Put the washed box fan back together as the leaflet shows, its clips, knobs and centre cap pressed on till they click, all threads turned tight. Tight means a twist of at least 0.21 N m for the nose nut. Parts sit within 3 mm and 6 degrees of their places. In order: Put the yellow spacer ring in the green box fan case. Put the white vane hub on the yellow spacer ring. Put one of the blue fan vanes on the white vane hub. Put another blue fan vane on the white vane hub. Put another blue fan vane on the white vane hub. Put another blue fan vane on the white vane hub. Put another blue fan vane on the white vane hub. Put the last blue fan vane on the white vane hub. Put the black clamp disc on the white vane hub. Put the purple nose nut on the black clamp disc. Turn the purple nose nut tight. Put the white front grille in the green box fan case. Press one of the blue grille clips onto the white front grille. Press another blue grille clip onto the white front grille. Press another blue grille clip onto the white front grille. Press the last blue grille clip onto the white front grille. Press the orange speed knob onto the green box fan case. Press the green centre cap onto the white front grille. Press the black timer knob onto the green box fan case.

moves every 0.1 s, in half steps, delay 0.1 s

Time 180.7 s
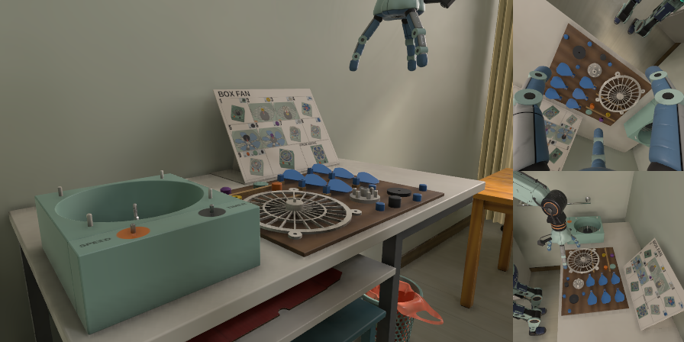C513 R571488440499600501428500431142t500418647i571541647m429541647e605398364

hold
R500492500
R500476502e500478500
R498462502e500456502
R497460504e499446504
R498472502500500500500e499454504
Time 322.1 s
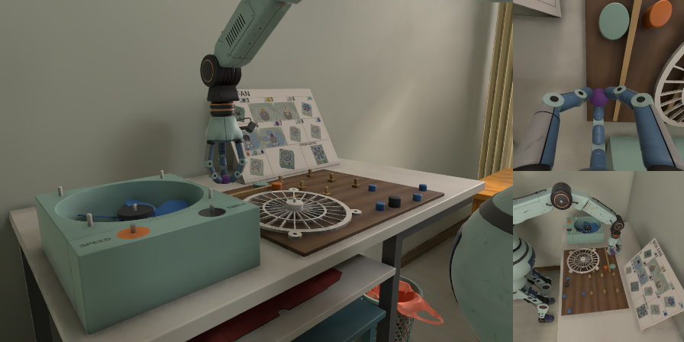C513 R479551462500600500522500402022t500482646i516509646m482510646e528445404

hold
hold
R500480498
R497460493
R488452474500494500500
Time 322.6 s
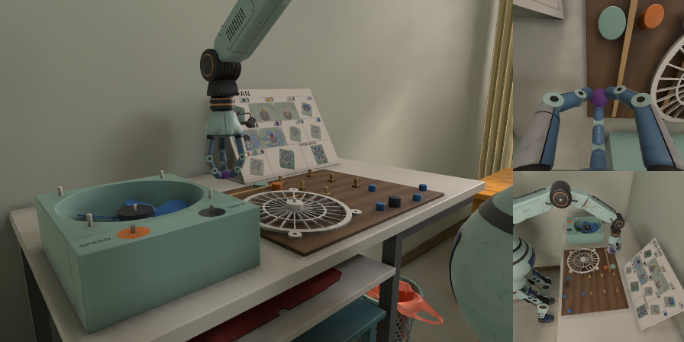C513 R478546461500600500522500402022t500482646i516509646m482510646e529442403

R481454448500486498500
R471450422500478500500
R462450400498474500500
R460454392498472500500
R456460389498470500500m508497497
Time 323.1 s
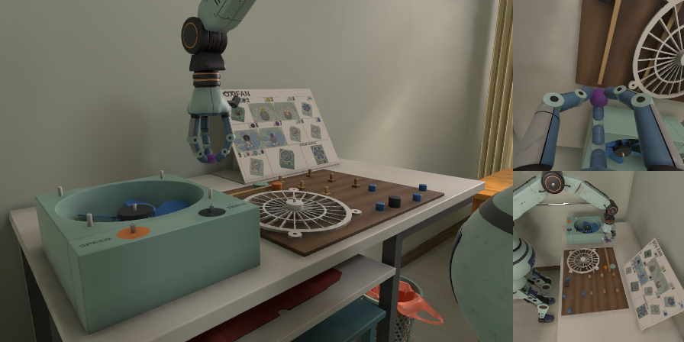C513 R470533439500600500541500409022t500482646i516509646m482510646e527426389

R456472387498470502500
R457482385498470502500
R457490385498470500500
R453494382498470500500
R455496385498470502500
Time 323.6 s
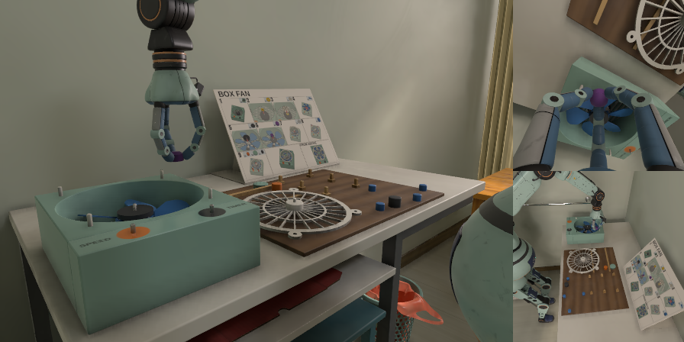C513 R458529407499600500565500424022t500482646i516509646m483510646e523417373

R456498389498470502500
R464508404498476502500
R474522429498482500500
R486536463500490500500
R496540489
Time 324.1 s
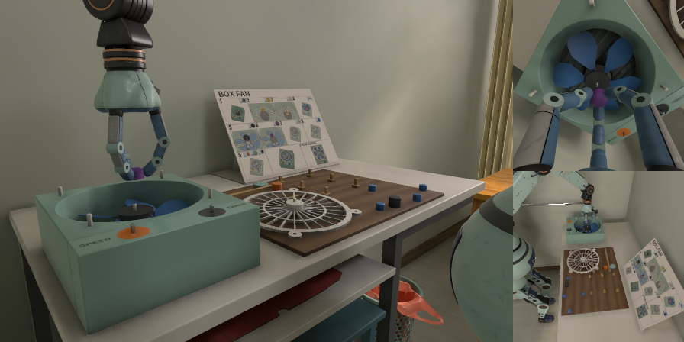C513 R450533385499600499579500439022t500482646i516509646m483510646e517418364

R500526500
hold
R500500500
hold
R498502500
R498514502500500502500
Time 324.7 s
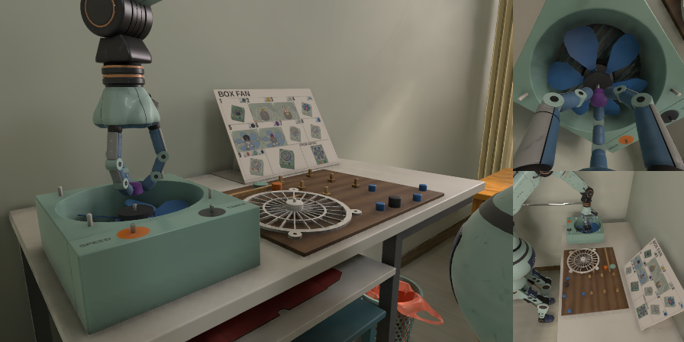C513 R449536384499600499579500439022t500482646i516509646m483510646e516420364

R497526504
R499526504500500502500
R500518502
R500514500
R500514500
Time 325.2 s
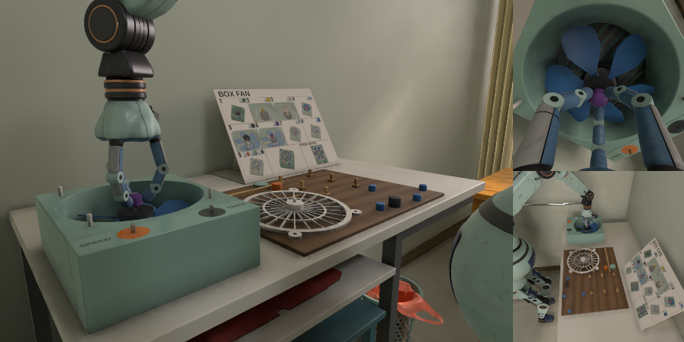C513 R449542385497600499579501439022t500482646i516509646m483511646e514423365

R500510500
R500504500
Ri493498497m507495496
hold
R500502500500506500500
R500502500500544500500
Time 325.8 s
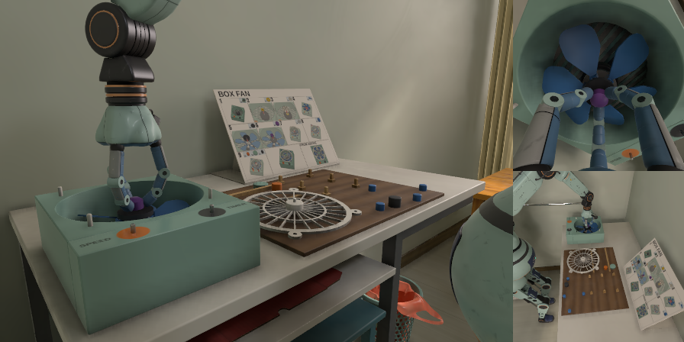C513 R449543385497600499578502437022t500482646i517510646m483511646e514423366

R500502500500584500500
R500502500502602500500
R498502500502604500500
R498502500500606500500
R498502500500606500500
